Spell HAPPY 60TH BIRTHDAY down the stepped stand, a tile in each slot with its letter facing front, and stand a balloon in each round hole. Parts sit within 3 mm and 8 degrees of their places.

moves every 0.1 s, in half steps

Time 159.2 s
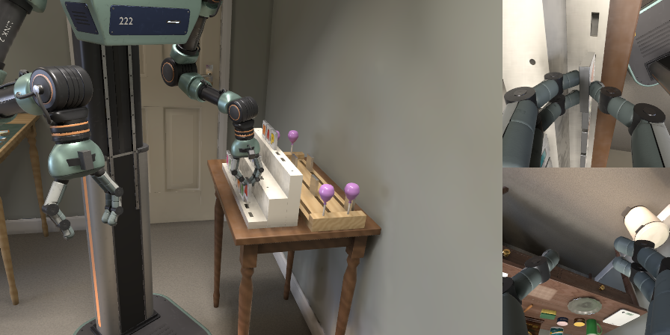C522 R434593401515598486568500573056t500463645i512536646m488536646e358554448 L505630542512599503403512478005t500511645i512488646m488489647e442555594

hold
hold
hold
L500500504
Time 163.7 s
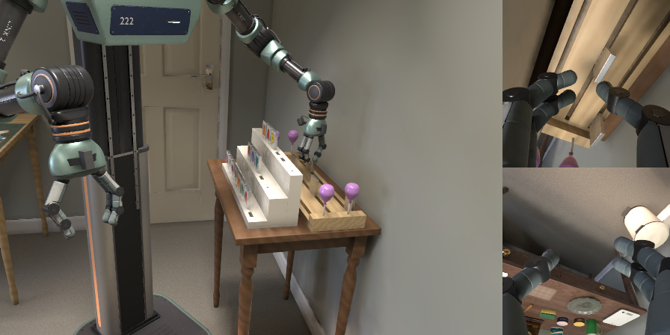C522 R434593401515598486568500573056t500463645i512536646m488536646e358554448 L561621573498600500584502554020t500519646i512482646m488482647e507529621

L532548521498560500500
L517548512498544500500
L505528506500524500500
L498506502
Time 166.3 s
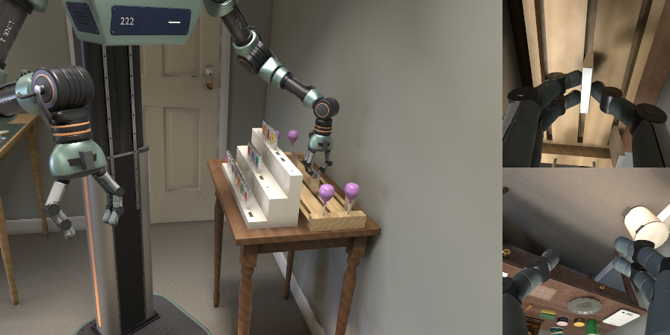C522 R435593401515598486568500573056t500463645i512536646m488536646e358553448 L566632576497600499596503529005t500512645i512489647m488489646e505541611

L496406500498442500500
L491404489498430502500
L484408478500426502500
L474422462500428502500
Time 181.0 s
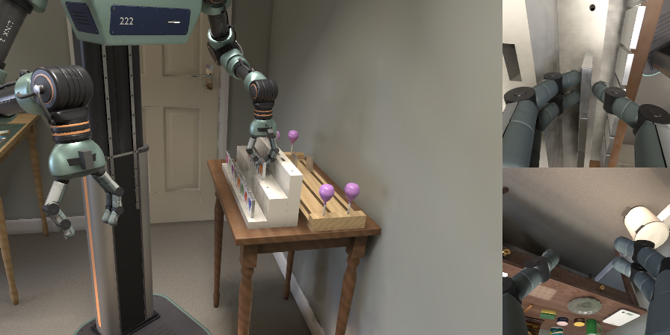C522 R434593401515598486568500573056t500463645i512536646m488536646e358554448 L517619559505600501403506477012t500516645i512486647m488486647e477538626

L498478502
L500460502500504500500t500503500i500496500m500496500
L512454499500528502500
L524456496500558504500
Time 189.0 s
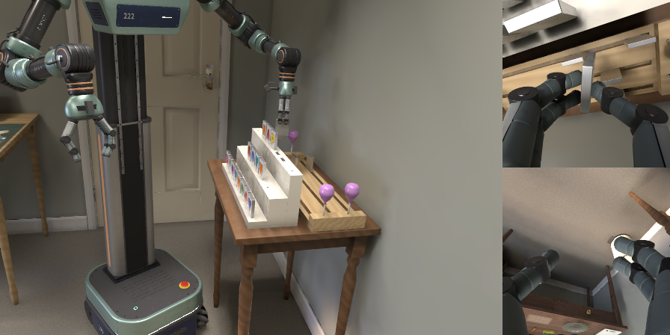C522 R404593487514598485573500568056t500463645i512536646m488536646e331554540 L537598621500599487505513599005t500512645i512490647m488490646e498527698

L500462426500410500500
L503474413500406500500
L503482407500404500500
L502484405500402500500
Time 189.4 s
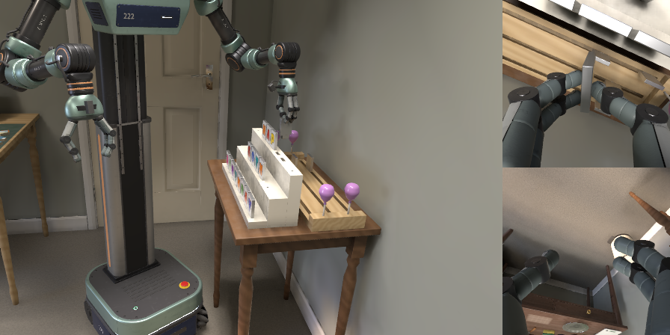C522 R404593487514598485573500568056t500463645i512536646m488536646e332554540 L538593602508599490440513579005t500512645i512490647m488490646e491549677

L502486405502402500500
L502484403502402500500
L502484405502402498500
L501486407500404498500
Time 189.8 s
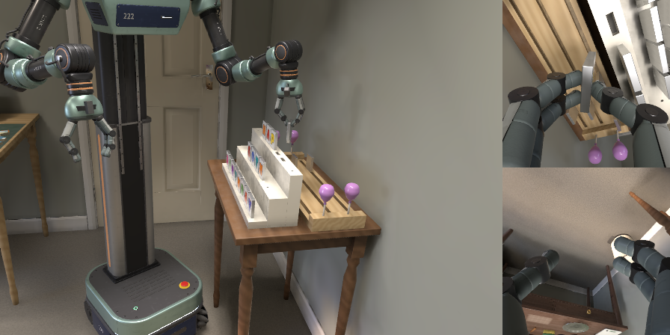C522 R404594487514598485573500568056t500463645i512536646m488536646e331553540 L539590581512599499402512516005t500512645i512490647m488490646e483559642

L490490421500418498500
L475494436500436498500
L458500462500464500500
L450508487500488500500
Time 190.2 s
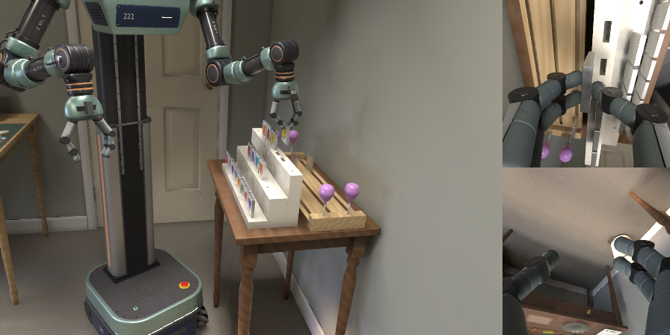C522 R404594487514598485573500568056t500463645i512536646m488536646e331553540 L535590569512599504403513479005t500512645i512490647m488490646e477558622

L462518502
L482520506
L494514505
hold
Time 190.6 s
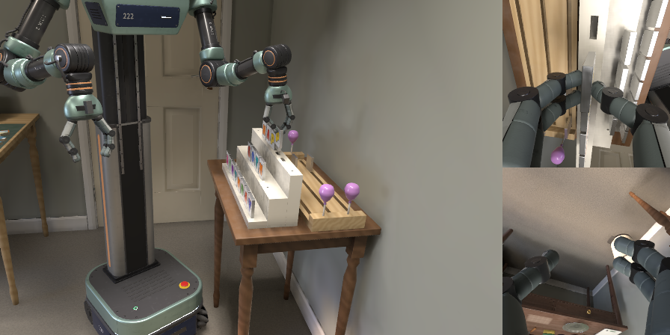C522 R403593487514598485573500568056t500463645i512536646m488536646e331553540 L529593569512599504403513478005t500512645i512490647m488490646e471560623

L500500502
hold
hold
hold
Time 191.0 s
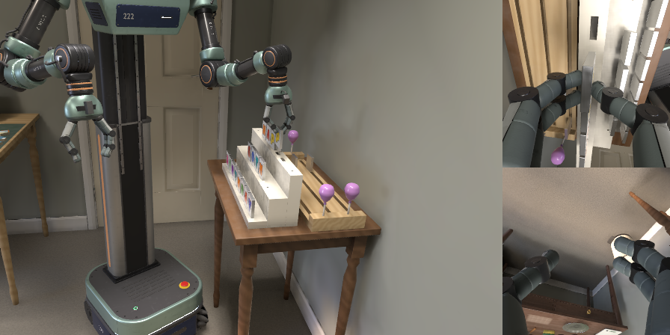C522 R404594487514598485573500568056t500463645i512536646m488536646e331553540 L529593569512599504403513478005t500512645i512490647m488490646e471560623

L498498504
L501498506
hold
hold
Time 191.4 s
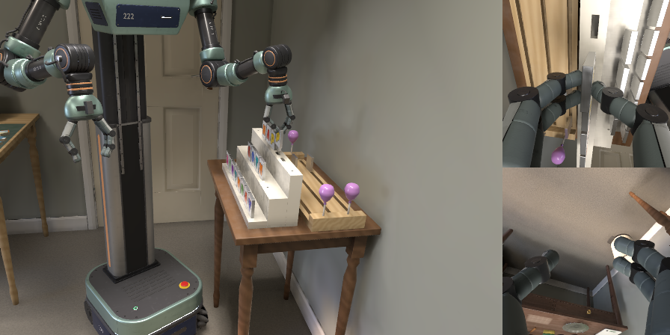C522 R404594487514598485573500568056t500463645i512536646m488536646e331553540 L529593569512599504403513478005t500512645i512490647m488490646e471560623

hold
L501504506498500502500
L501510508
L503510508498500502500
L500508504
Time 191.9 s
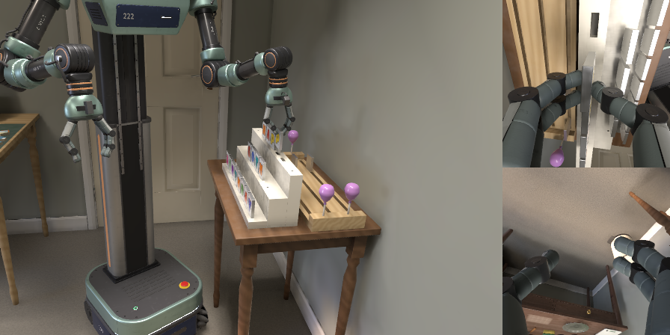C522 R404594487514598485573500568056t500463645i512536646m488536646e331553540 L530595570511599503403511478005t500512645i512490647m488490646e472560625

L500508502
L498510502
R498498502 L498510502
L500508502
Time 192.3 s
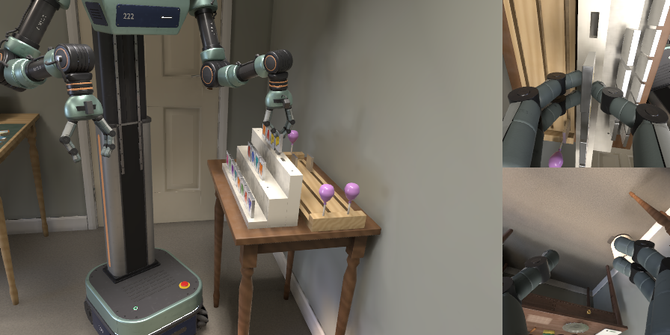C522 R404594487514598485573500568056t500463645i512536646m488536646e331553540 L530598570511599503403511478005t500512645i512490647m488490646e471560625

L500504502
hold
hold
hold
L498502502t500495498i500504498m500504499
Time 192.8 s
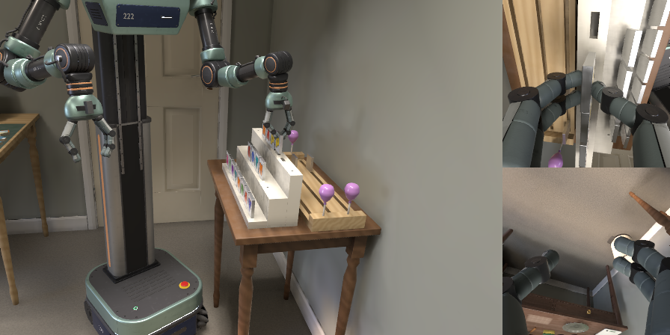C522 R404593487514598485573500568056t500463645i512536646m488536646e331553540 L530598570511599503403511478005t500512645i512490647m488490646e471560625

L498508502t500499500i500501500m500501500
Lt500502500i500498500m500498500
Lt500503500i500497500m500497500
Lt500503500i500496500m500496500
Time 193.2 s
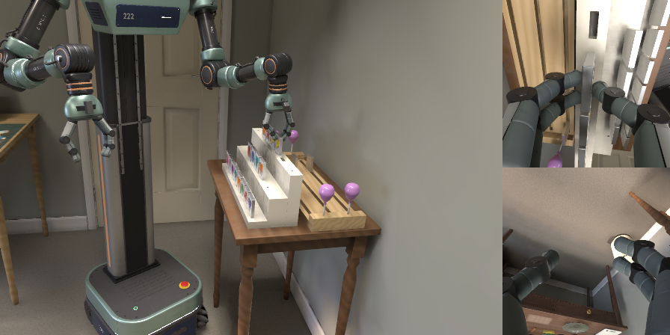C522 R404593487514598485573500568056t500463645i512536646m488536646e331553540 L530600570511599503403511478009t500515645i512488647m488488647e471561626

L500494502t500502500m500497500
L500480504i500497500
L503464506500502500500t500503500i500496500m500496500
L510462519500512502500
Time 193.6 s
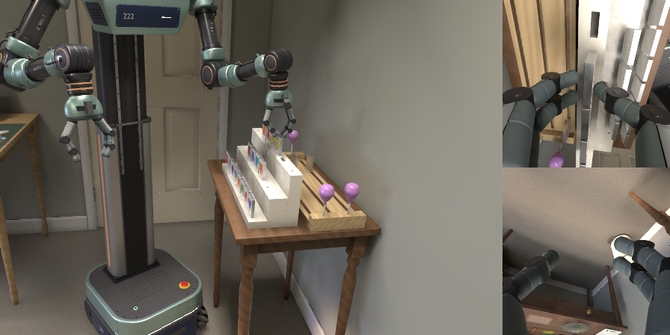C522 R404593487514598485573500568056t500463645i512536646m488536646e331553540 L530596570511599503403511478015t500517645i512484647m488484647e472560625

L520472534502528502500
L532498553504556504500
L541518570507580505500
L546526578507592507500
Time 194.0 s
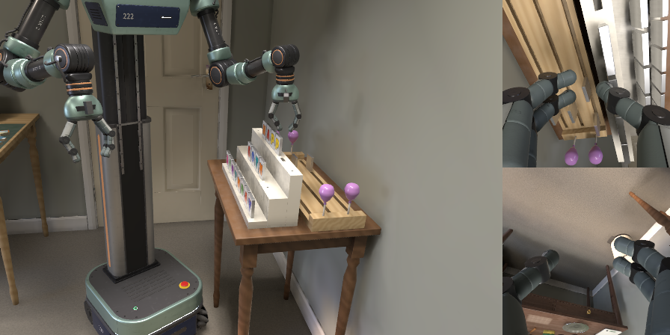C522 R403594487514598485573500568056t500463645i512536646m488536646e331553540 L536594580509600502402509517020t500519645i512482647m488482647e480560636

L548528580507596507500
L548526578505596506500
L546526578505598506500
L544526578505596506500
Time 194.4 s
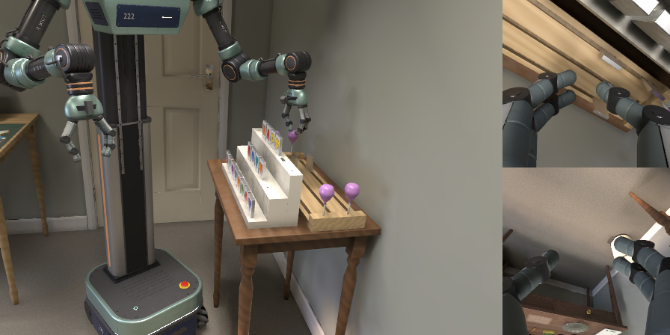C522 R404593487514598485573500568056t500463645i512536646m488536646e331553540 L547601597505600501437503578020t500519645i512482647m488482647e490556654

L546526578503598506500
L546526578503598506500
L548526578502598504500
L546526578500596504500
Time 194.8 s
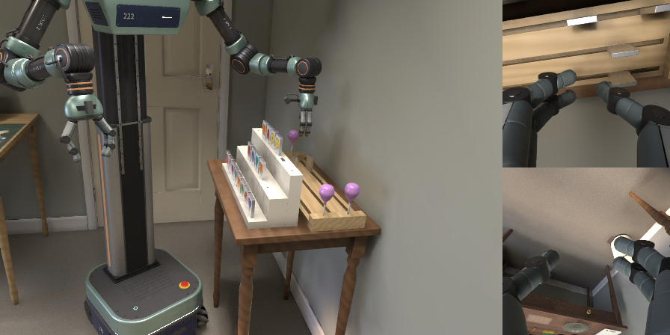C522 R404593487514598485573500568056t500463645i512536646m488536646e331553540 L557607614502600501505499600020t500519645i512482647m488482647e497549667

L544526574498594504500
L541530570498592502500
L539536564498590502500
L529548551498586502500
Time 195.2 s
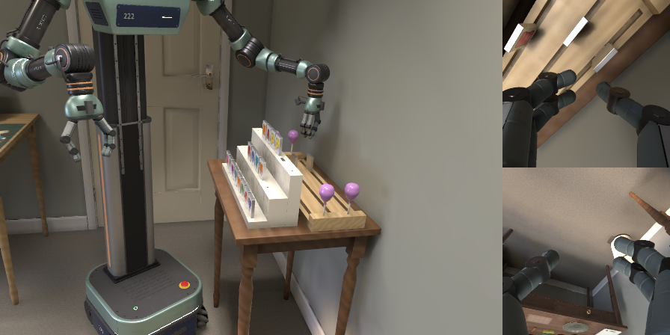C522 R404593487514598485573500568056t500463645i512536646m488536646e331553540 L567614629499600499568502574020t500519645i512482647m488482647e501543673

L520560534498584502500
L510566521498576502500
L505560510498556500500
L498544502500534498500
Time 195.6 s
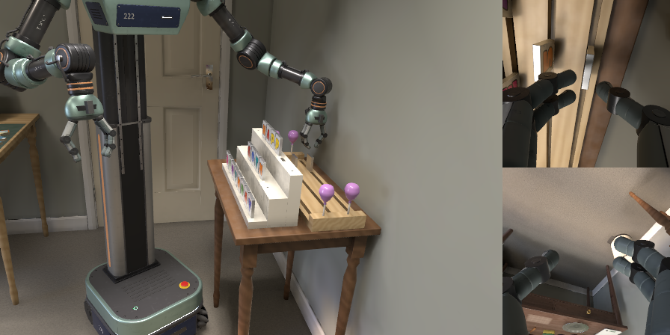C522 R404593487514598485573500568056t500463645i512536646m488536646e331553540 L570628634496600499596504529020t500519645i512482647m488482647e503545666

L496520500
hold
L498496502500500500500
hold
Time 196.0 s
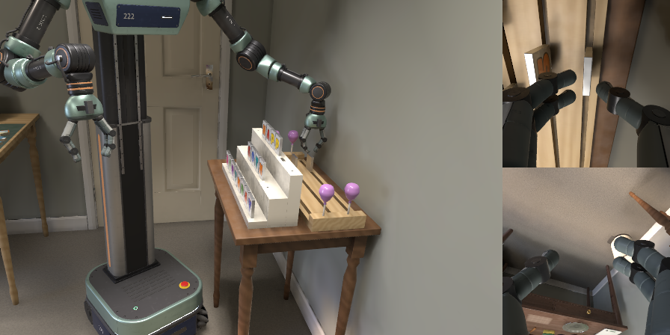C522 R404593487514598485573500568056t500463645i512536646m488536646e331553540 L570631634496600499597504522020t500519645i512482647m488482647e502546664

hold
hold
L498498500
L498498498
hold
